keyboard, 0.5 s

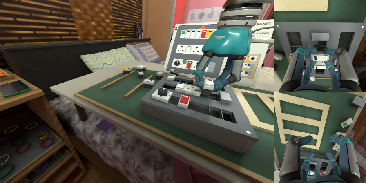R 391 51 119, 0 100 1, -90 1 -44, 55, tips 0 -34 123, 34 0 123, 0 34 123, -34 0 123. L 195 114 241, -2 100 2, 25 2 -97, 29, tips 0 21 122, 21 0 122, 0 -22 122, -22 0 122. Camera 206, 0 50 87, 100 0 0

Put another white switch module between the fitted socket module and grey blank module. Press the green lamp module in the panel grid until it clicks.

L> d1 f11 z4 thumb 0 13 5 index 17 0 7 middle 0 -17 7 ring -17 0 7
